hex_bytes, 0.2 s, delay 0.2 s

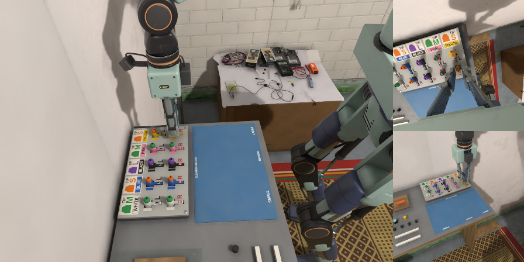R -75 469 479, 0 100 1, -3 -1 100, 19. Base. Camera 514, -3 72 70, 100 4 0

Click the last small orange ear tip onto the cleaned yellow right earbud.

7E17AE698800800800923800800800
